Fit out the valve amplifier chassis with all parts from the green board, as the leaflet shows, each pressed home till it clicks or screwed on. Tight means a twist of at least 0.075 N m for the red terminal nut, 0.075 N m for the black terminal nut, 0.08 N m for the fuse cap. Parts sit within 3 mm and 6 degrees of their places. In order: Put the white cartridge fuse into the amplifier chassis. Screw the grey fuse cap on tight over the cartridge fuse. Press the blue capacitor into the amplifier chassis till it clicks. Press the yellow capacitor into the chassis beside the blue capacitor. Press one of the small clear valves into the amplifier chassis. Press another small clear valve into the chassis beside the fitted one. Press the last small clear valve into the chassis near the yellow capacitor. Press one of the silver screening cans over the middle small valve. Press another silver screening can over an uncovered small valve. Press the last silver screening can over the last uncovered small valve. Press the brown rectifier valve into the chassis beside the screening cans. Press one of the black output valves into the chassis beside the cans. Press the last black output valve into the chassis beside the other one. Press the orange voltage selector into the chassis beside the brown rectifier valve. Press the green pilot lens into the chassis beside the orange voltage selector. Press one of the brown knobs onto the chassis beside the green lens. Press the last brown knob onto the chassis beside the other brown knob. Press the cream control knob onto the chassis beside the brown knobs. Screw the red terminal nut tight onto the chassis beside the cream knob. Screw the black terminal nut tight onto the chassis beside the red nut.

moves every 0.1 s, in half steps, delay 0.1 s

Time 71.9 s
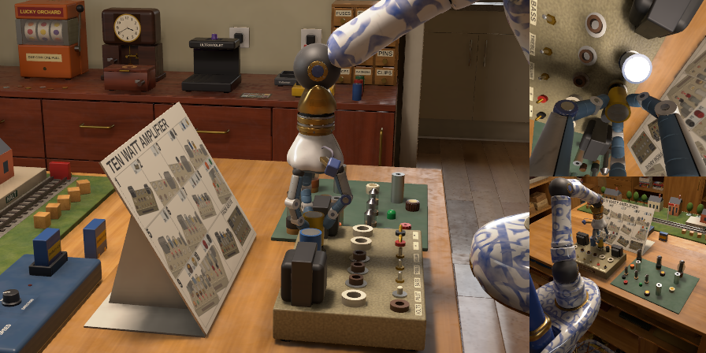C517 R519618570500600500404500527028t500478646i519511646m481511646e591516570

hold
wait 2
R500500500
R502506500
R504510499
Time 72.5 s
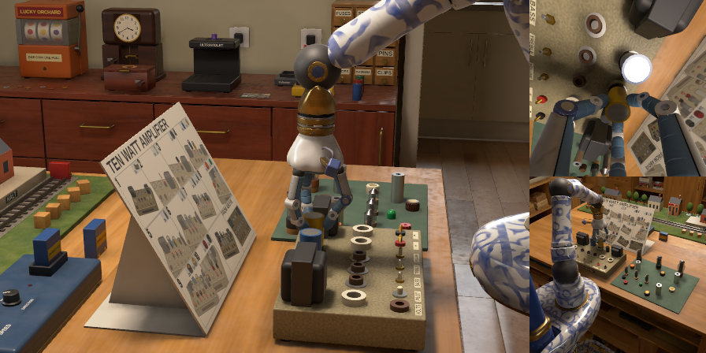C517 R519619570500600500404500527029t500478646i519511646m481511646e591516570

R502510500
R500508500
R500510500
R500510500
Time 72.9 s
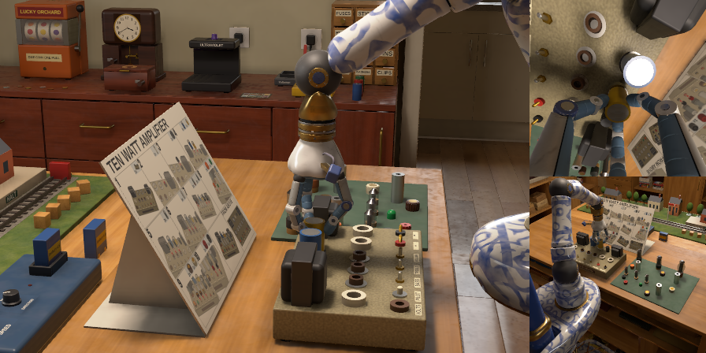C517 R520621570500600500404500527029t500478646i519511646m481511646e590517569

R500510500
R500512500
R500512500t500519491i476485485m524488487
R500514500t500521489i473483482m527486484
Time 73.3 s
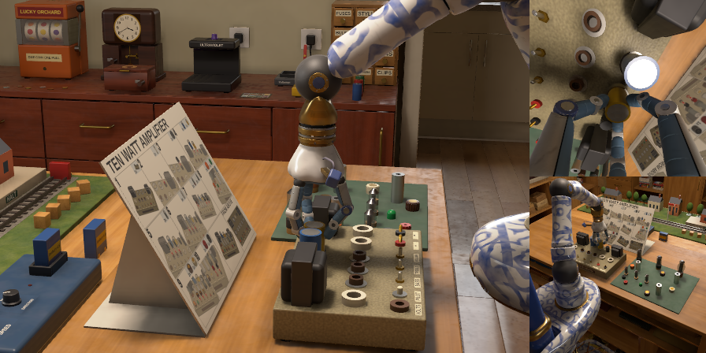C517 R520623570500600500404500527028t500478646i519511646m481511646e589517569

R500514500t500524488i470482479m529485481
R500516500t500523488
R500520500
R500522500m528485482
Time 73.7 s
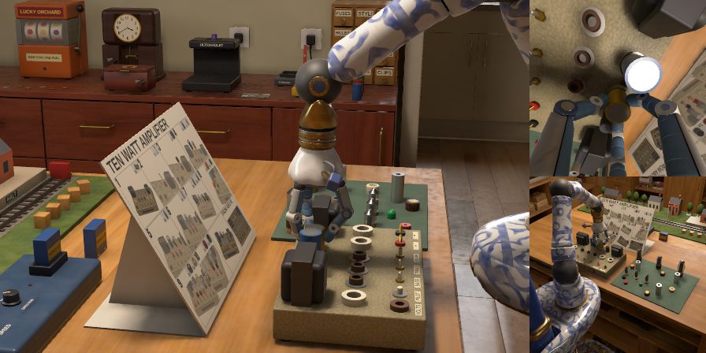C517 R520624570500600500404500527028t500478646i519511646m481511645e589518569

R500520498t500523488i470483480m528483482
R498500499
hold
hold
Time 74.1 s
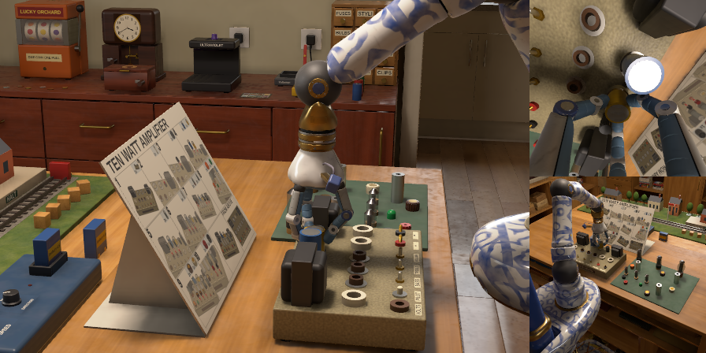C517 R520625570500600500404500527028t500478645i519511646m481511645e589518569

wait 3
R500500498t500512495i484491492m516491492
Rt500499500i499500500m501500500
Rt500501500
R500500500t500501500i499499500m501499500
R500500500
hold
Rt500499499i501500499m500500499
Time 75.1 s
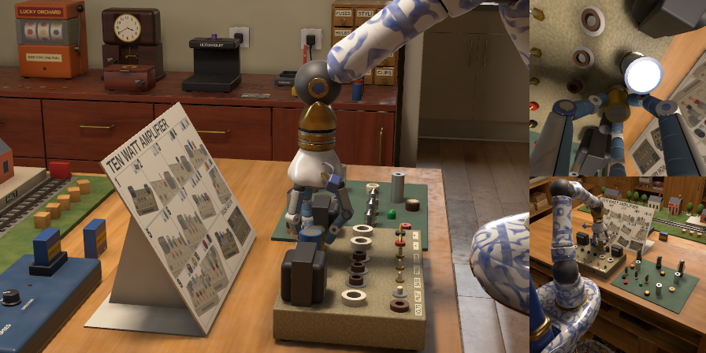C517 R520624570500600500404500527032t500476646i521512647m478512646e589518569

R500500500t500497499i503501499m498501499
R500498500t500497499
R500496500
R500492502i502501500
R508472506t500499501i502501501m499501501
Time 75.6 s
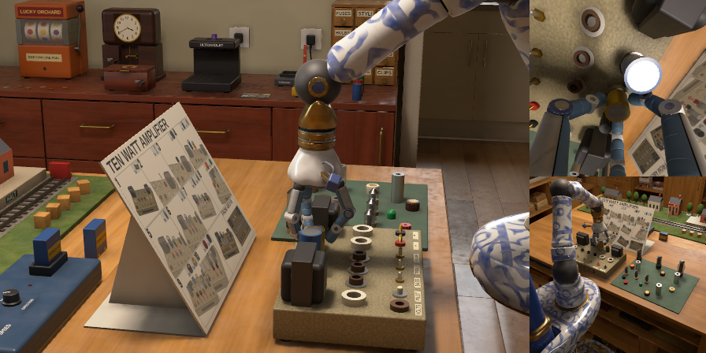C517 R520624570500600500404500527037t500473645i523513646m477513645e589518569

R518454514500498500500i499500501m500501501
R536456531500488500500t500502501i497499501m502499501
R554472547500476500500t500503501i500501500m503498501
R569492560500468500500t500504500m503498500
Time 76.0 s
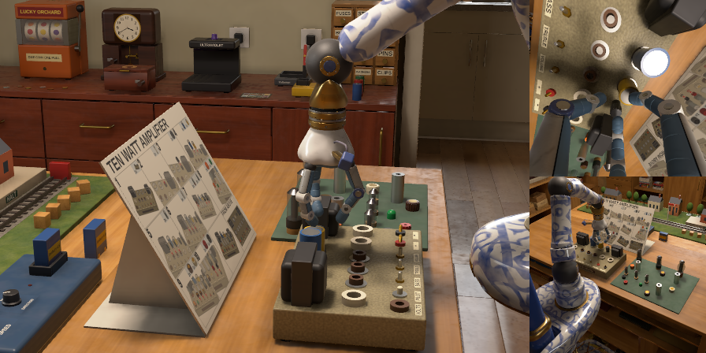C517 R527615576499600500402499518036t500474646i523513647m478513647e598511575

R575506569500464498500t500506498i491495497m508496497
R571512576501464498500t500501500i498498500m501500500
R563512586502464500500t500504499i495497498m505497498
R548512594502466500500t500499501i502501501m497501501
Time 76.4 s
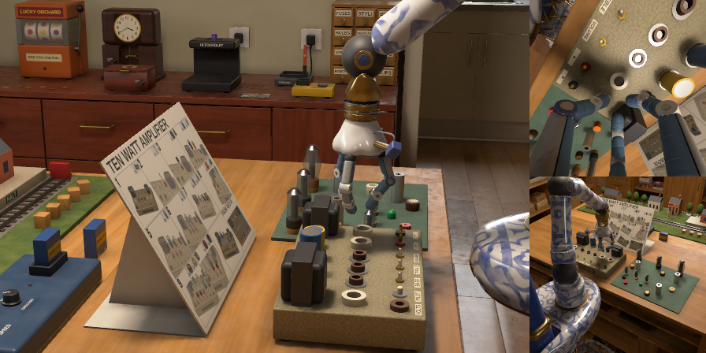C517 R542617593499600499400499491027t500478646i519511646m482511646e608506584

R538514600501466498500
R525516601501464498500t500498501
R518516603502464500500
R511520592502470500500
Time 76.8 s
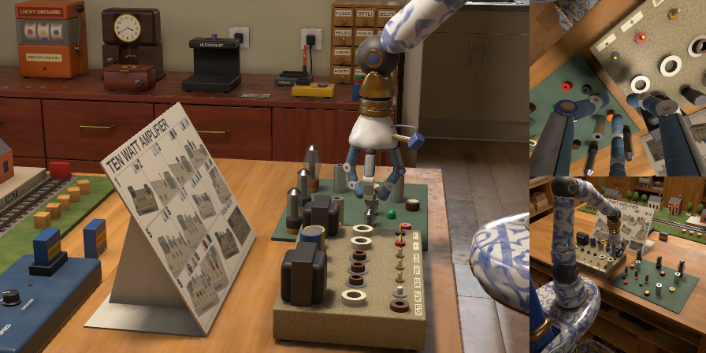C517 R549620614500600499406499465030t500477647i520512646m480511646e607506590

R508524570502476500500
R505524546502486500500
R501522522
R500514508
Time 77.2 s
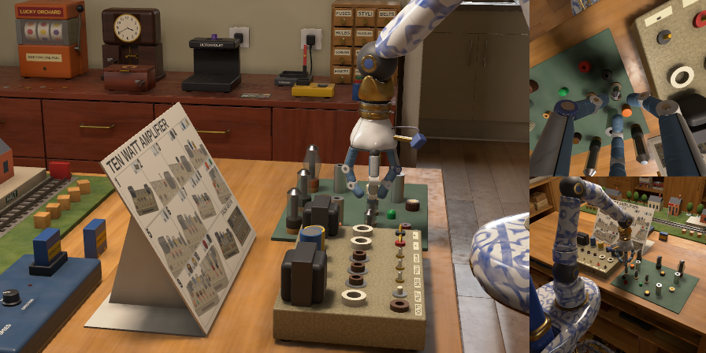C517 R550626625500600499411500455031t500477647i520512646m480511646e602508593

R500506502
hold
R500500500
hold
hold
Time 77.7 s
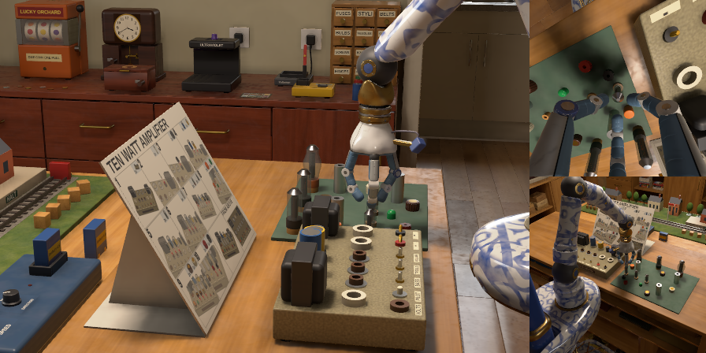C517 R550626625500600500411500455031t500477647i520512646m480511646e601509593

R500500500
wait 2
R500516500
R500532500
R498534500
R500530500
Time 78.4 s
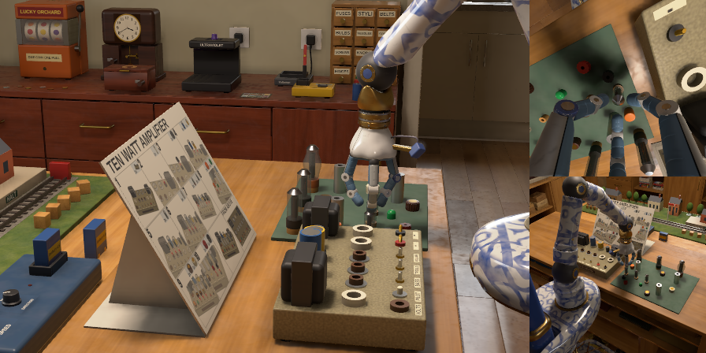C517 R550630625500600500411500455031t500477647i520512646m480511646e599510594

R500524500e481510496
R500518500t500503500i498499500m502500500
R500510500t500505500i496498500m504498500
Rt500505500
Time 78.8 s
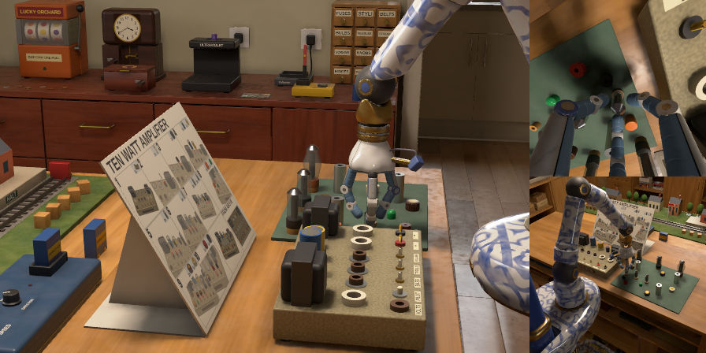C517 R550636625500600500411500455028t500479647i520511646m480511646e594512594

Rt500505500i496498500m503498500
R500500500t500505500i496498500m503498500
Rt500505500i496498500m503498500
Rt500501500i500499500m504498500
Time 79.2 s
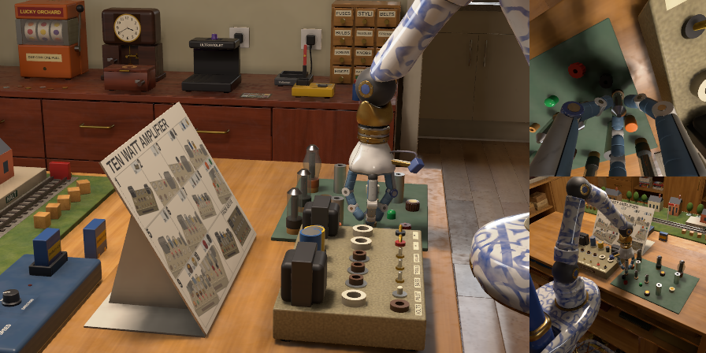C517 R550636625500600500411500455019t500484647i516509647m484509646e594512594

Rt500504498i495497497m504498498
Rt500512493i485491491m514492492
Rt500516491i480489488m518490489
Rt500515492
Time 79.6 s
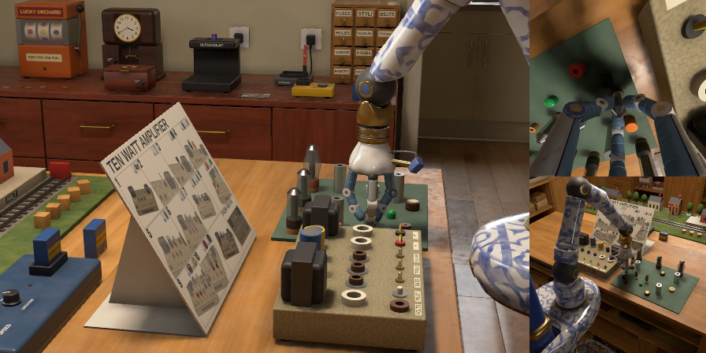C517 R550636625500600500411500455016t500486646i515509646m486508646e594512594

R500498500i482489489
R500488500
R500476500
R500460500
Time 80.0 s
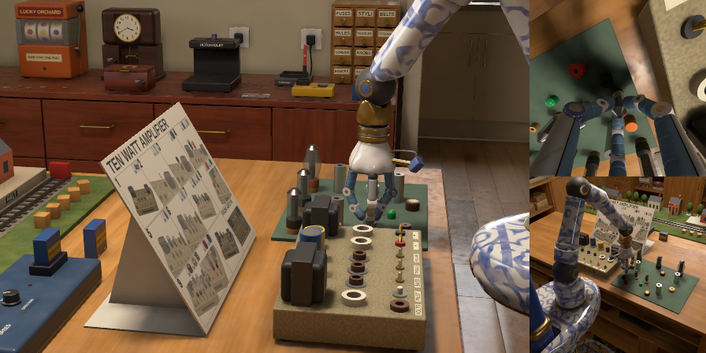C517 R550634625500600500411500455015t500487646i514509646m486508646e596511594

R500446498
R498428484i481488488m518489488
R494420466t500517491i479487486m521488486
R488434441t500519489i476485484m523487484
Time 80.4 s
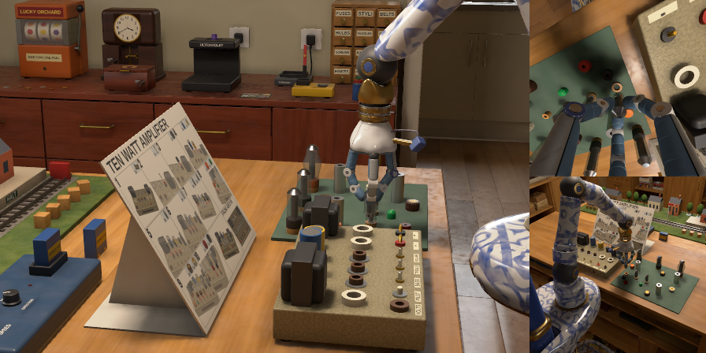C517 R550621623500600500411500455014t500487646i514509646m486508645e607507592

R485458417500498498500t500520489i475485483m524487484
R482482404
R481496402
R481500400
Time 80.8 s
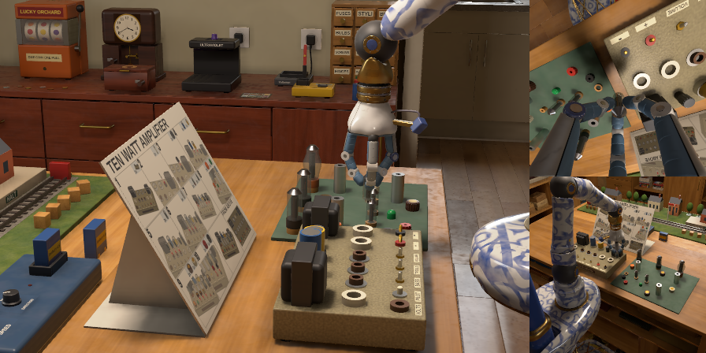C517 R547614608500600501411500454014t500487646i514509646m486508645e612505589

R481500400498498500500
R481500400
R481502400
R481502400
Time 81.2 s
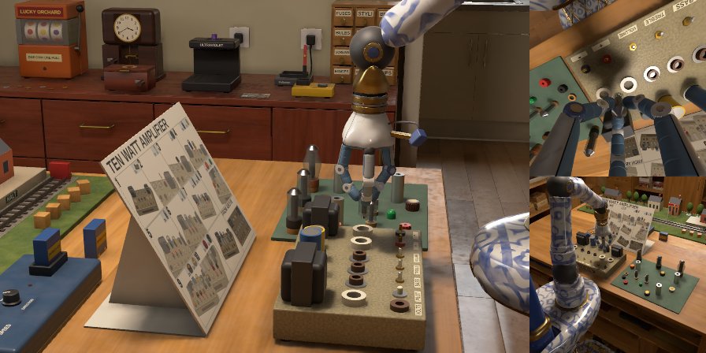C517 R542614584500600501411501454014t500487646i514509646m486508645e609506583

R481502400498498500500
R483508409
R486516421e477514462
R490520449t500517491i478486486m521488486
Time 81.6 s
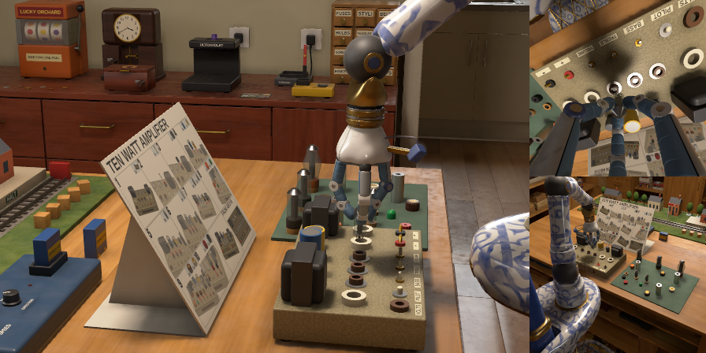C517 R538615563500600500412501453014t500487646i514509646m486508645e604509575

R497520476t500515492i481487488m519490488
R499514494t500513493i483488489m517491490
R500506498
hold
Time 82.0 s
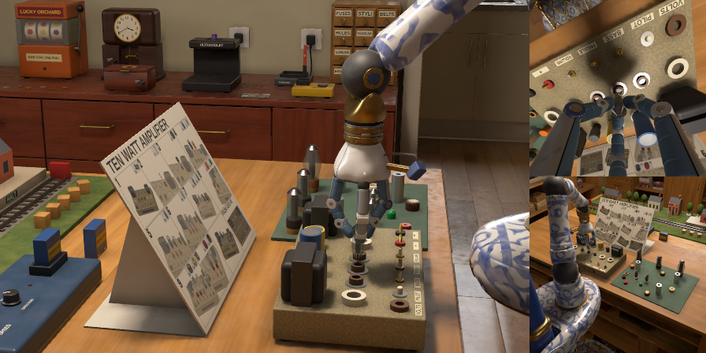C517 R537619558500600500412500453014t500487646i514508646m486508645e602510573

hold
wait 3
R500502502500500502500
R504506501499500504500
R504510501499500504500
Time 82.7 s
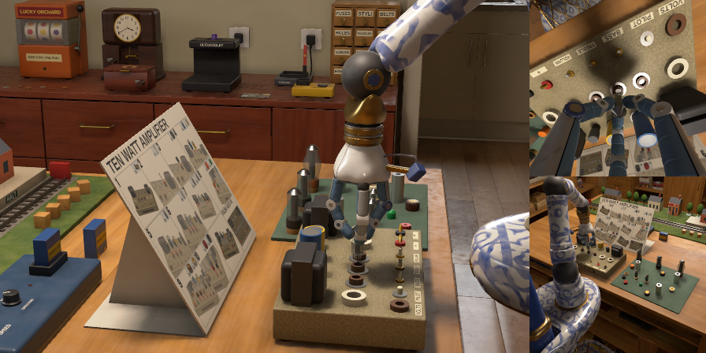C517 R537619558499600500412499453014t500486646i514508646m486508645e603510573

R502510500
R500510500
R500510500
R500510500
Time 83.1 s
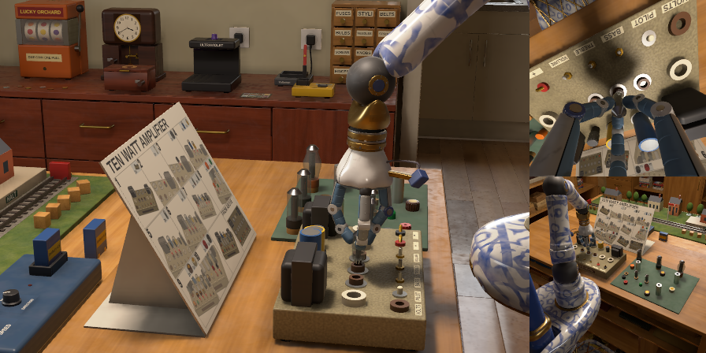C517 R537622558498600500412498453014t500486646i514508646m486508645e602510573

R500512500t500515492i481488488m518490489
R500514502t500517491i478487486m520489487
R500516502t500519490i476486484m523488485
R500518500t500519489i475485483m524487484
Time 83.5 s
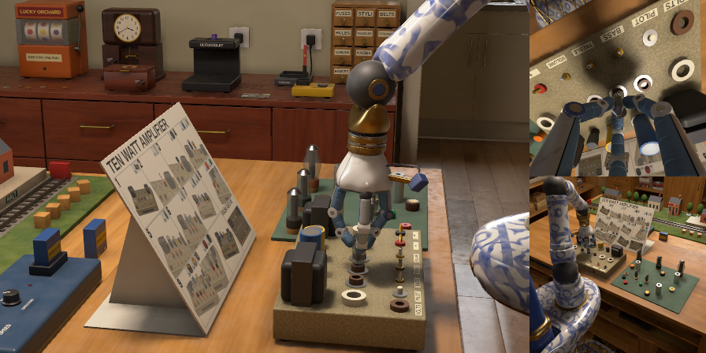C517 R537623558497600499412497453014t500487646i514508646m487508645e601510573

R500522500
R500520500
R500500500
hold
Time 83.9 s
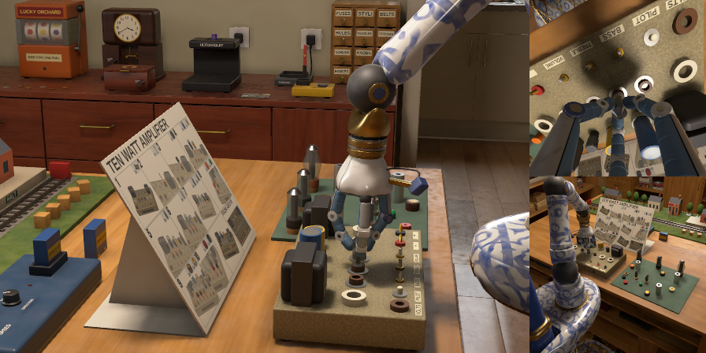C517 R537624558497600499412497453014t500487645i514509645m487508645e601510572

hold
hold
hold
hold
R500500502t500512494i484491491m515491492
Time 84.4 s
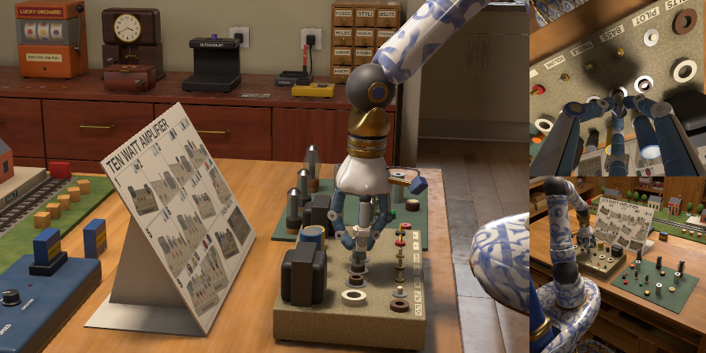C517 R537624558498600499412498453014t500487646i514509646m486508645e601511572

Rt500502499i497498499m503498499
Rt500499500i500499500m500500499
R500500500t500500499i499500500m500500499
hold
Rt500502500
Rt500498500i502501499m499501500
R500498500t500496500i503501499m497502500
Ri503501499
R500496500t500497500
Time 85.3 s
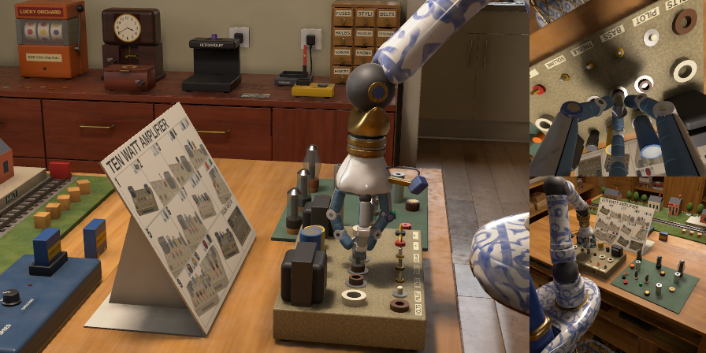C517 R537623558498600500412498453022t500482646i517510646m483510645e601510572

R500492502t500497501i501500501
R502470508m500500501
R505450521t500497501i501501501m498501501
R510456553500496500500t500497500i501501500
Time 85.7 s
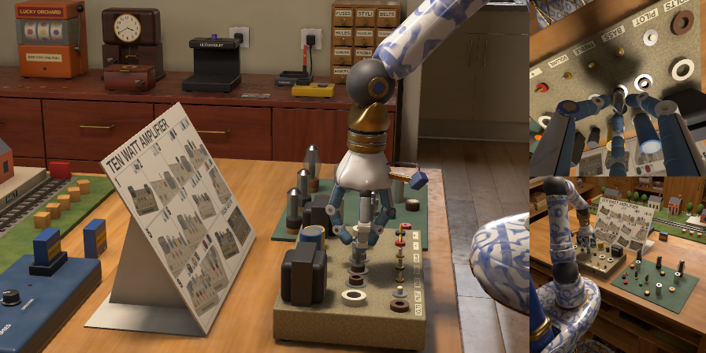C517 R537619559497600499412497453027t500479647i519511646m482511646e605508575

R514474585502492500500
R518494603501492498500
R518510605501492498500
R519520607501492498500
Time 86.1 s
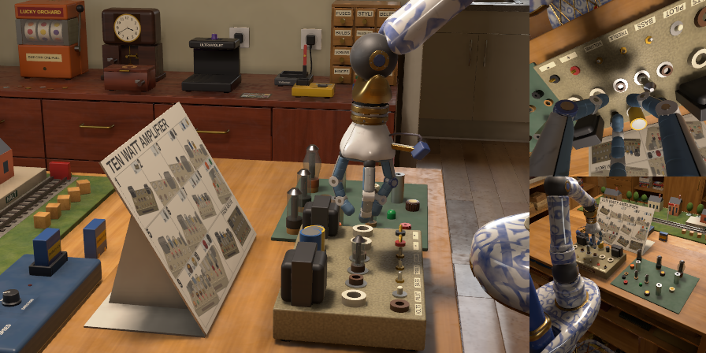C517 R541615577498600499414498448030t500477646i520512646m480512646e610506583

R518520605502492500500
R519518607502492500500
R519518607502492500500
R519520607502492500500
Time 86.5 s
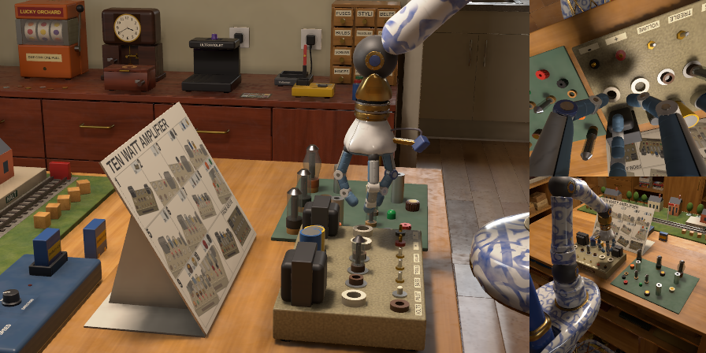C517 R545619600498600499418498443030t500476646i520512646m480512646e608506588

R518520605501492498500
R518520605501492498500
R518520605502492500500
R517518601502492500500
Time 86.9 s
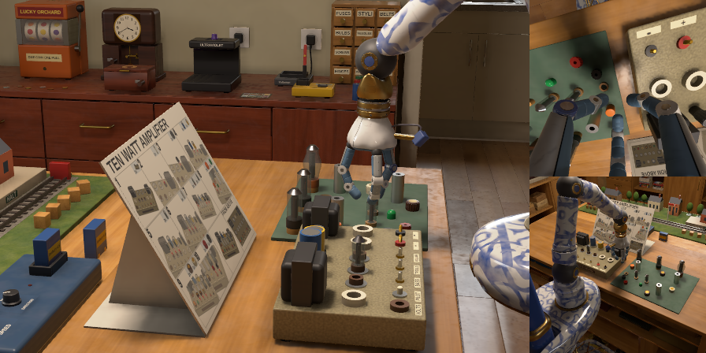C517 R549623620500600499421499438030t500476646i520512646m480512646e605507593

R516516589502492500500e471514525
R511510565
R507506539502498500500
R504504518
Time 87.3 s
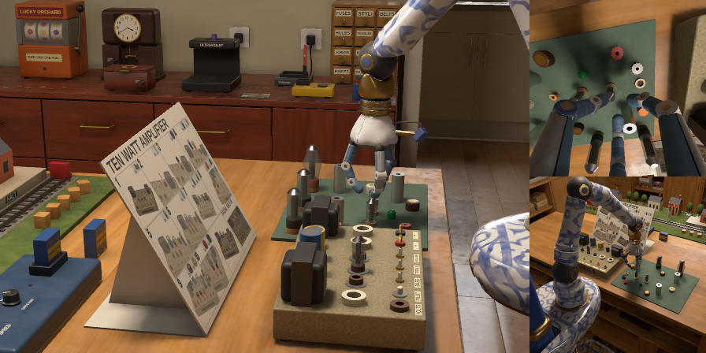C517 R552626640500600499425499434030t500476646i520512646m480512646e598510599

R499500506
hold
R500500500
hold
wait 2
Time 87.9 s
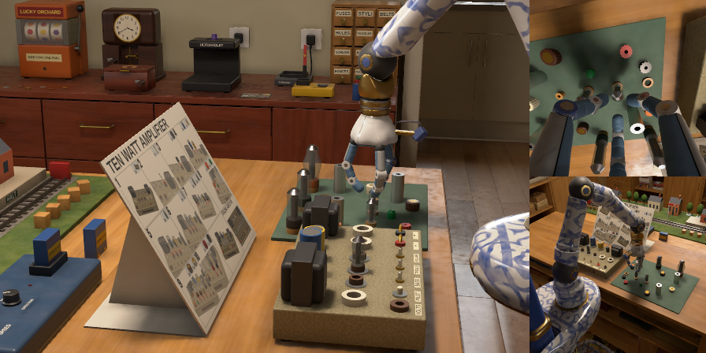C517 R553627642500600500425500434030t500476646i520512646m480512646e598511600

R502522501
R502544501
R502544500
R502532500t500503500i498499500m502499500
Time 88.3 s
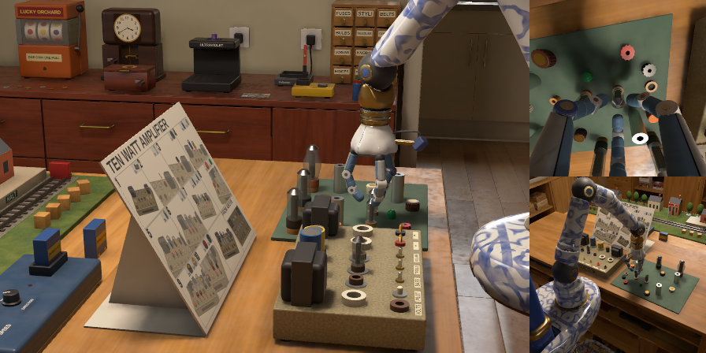C517 R553634642500600499425500434030t500476646i520512646m480512646e594513601

R502518500t500505500i496498500m504498500
hold
R500500500t500505500i496498500m504497500
R500500500t500505500i496498500m504497500
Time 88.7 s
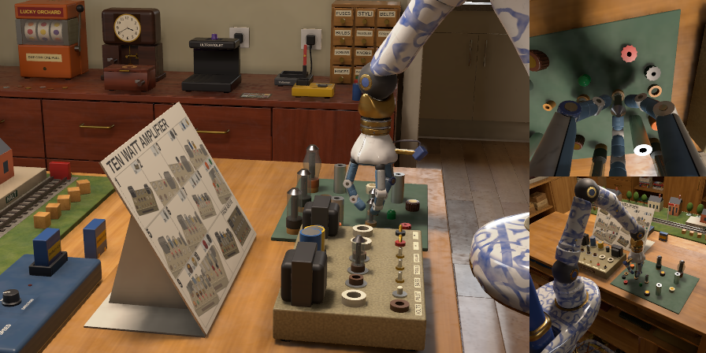C517 R553636642500600500425500434021t500482647i516510646m484510646e592514602

Rt500505500i496498500m504497500
Rt500501500i500499500m501500500
Rt500508496i490494494m510494494
Rt500515491i480488487m520488487
Rt500521488i475485482m526485482
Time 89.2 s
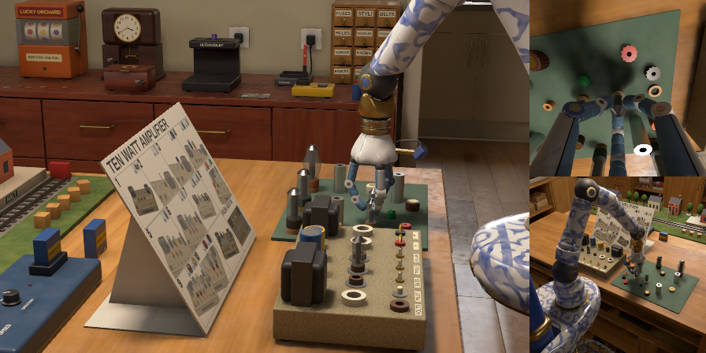C517 R553636642500600500425500434016t500485646i514508646m486508646e592514602

hold
R500498500t500519489m524486483
R500488500
R500476500i476487484
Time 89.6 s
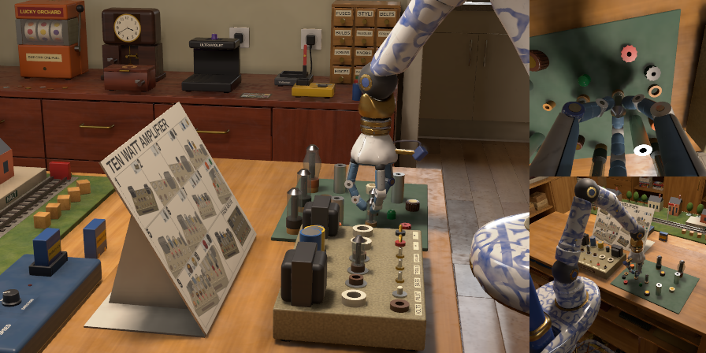C517 R553636642500600500425500434014t500486646i513508645m487508646e593513602

R499460494
R496448482
R494444456
R488446431
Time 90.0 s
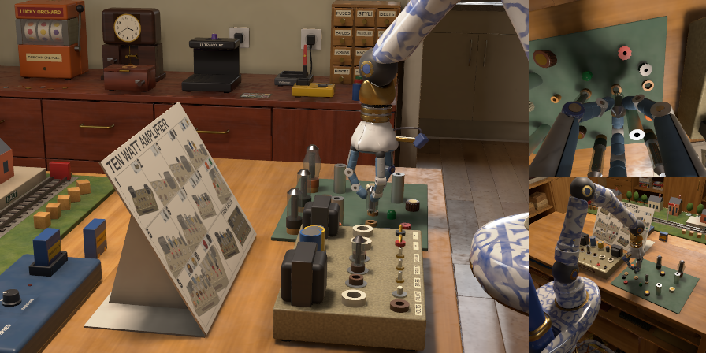C517 R553626639500600500425500434014t500486646i513508645m487508646e601509598

R484458411500498500500
R482468404
R481472402
R481476402
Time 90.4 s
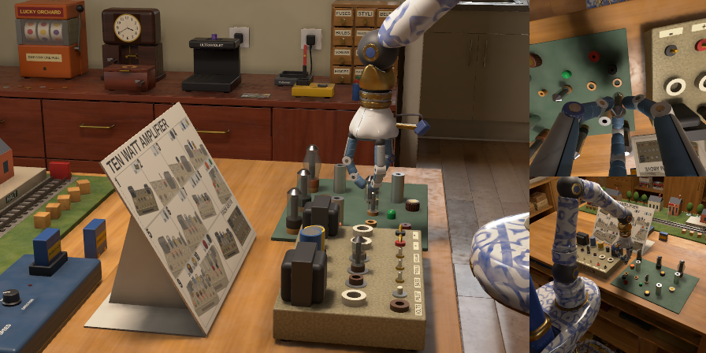C517 R549618622499600501425500434014t500486646i513508645m487508646e608506593

R481476402
R481476402498498499500
R483474401
R481474400
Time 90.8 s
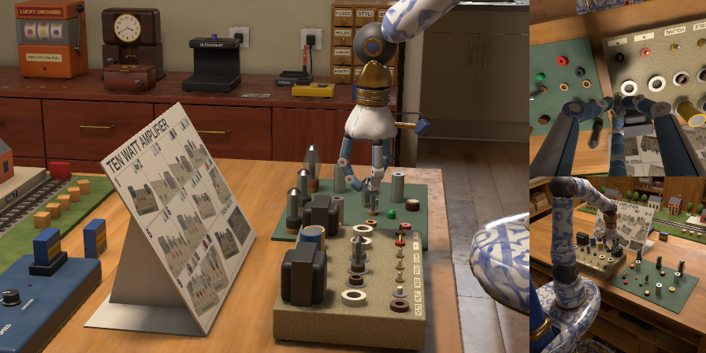C517 R545612598500600501426501433014t500486646i513508645m487508646e612505587

R481476402
R481476402
R483474401
R484474403498498500500
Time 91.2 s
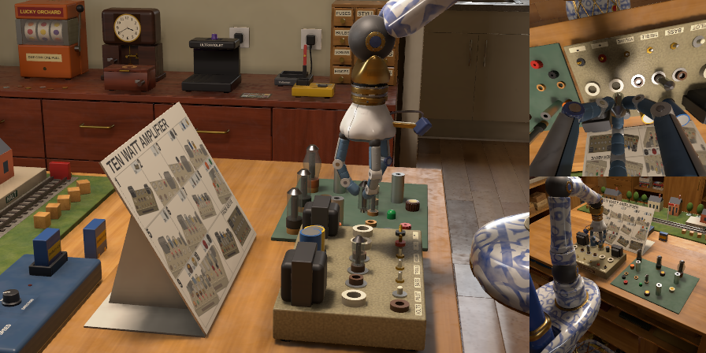C517 R540607577500600501426501433014t500486646i513508645m487508646e612505583

R481476402
R481482402e479510464
R482506406
R485532417
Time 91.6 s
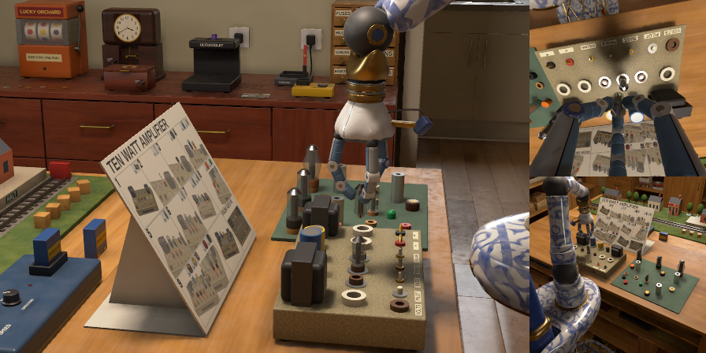C517 R536603555500600501426501432014t500486646i513508645m487508646e607508576

R489558445
R496572474
R498560492
R500536500
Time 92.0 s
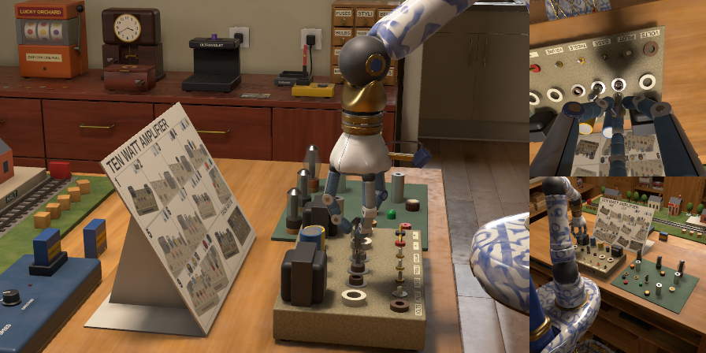C517 R534615545501600500426501433014t500486646i513508645m487508646e600512570

R500518502
hold
R500502502
hold
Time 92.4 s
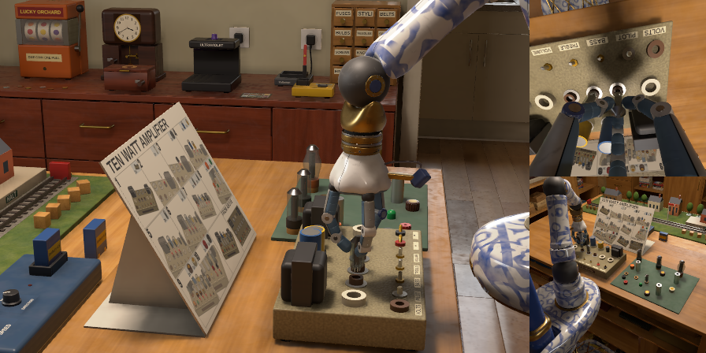C517 R534619545500600500426500432014t500486646i513508645m487508646e599512570

hold
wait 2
R500502500500500502500
R502506501501500506500
R504508501501500506500
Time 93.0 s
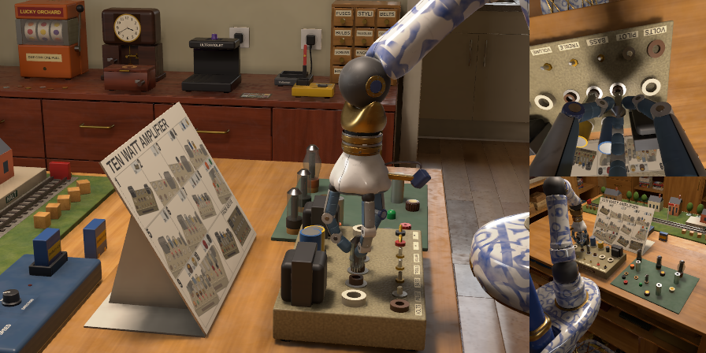C517 R534619545499600500426499432014t500486646i513508645m487508646e599512570

R502510501
R500510500
R500510500
R500510500
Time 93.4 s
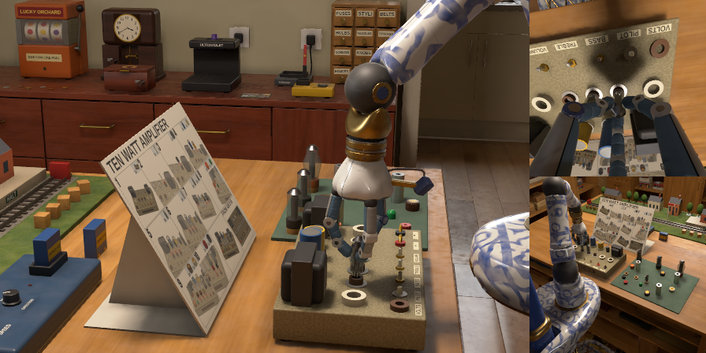C517 R535622545497600501426498432014t500486646i513508645m487508646e599512569

R500512500
R500514500
R500516502
R500520502
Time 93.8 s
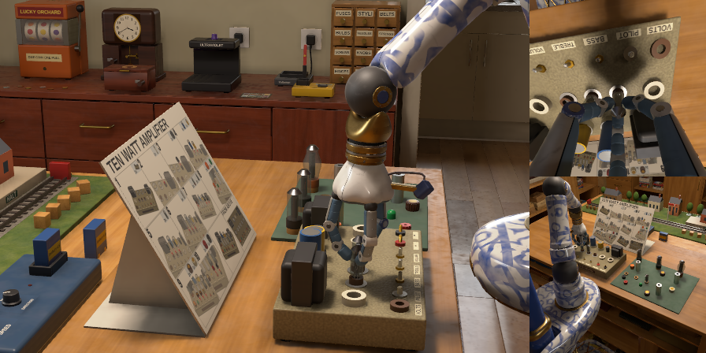C517 R535623545497600500426498432014t500486645i513508645m487508646e599512569

R500522500
R500520500
R500500500
hold
